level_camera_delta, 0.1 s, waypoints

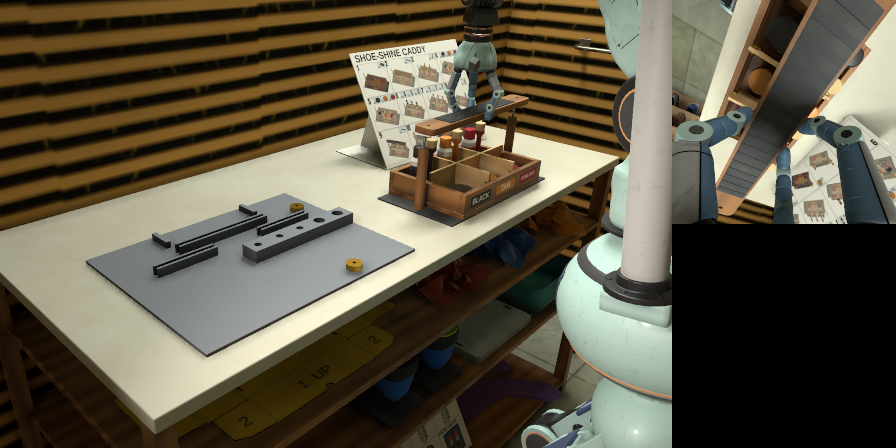R 303 341 1334, 0 100 0, -73 0 69, 50, tips 0 -47 147, 19 14 146, -26 14 145. Base. Camera 527, 1 43 91, 100 -2 0

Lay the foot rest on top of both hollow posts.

R496501501499501499485t500515498i498487497m498494499 B500500500
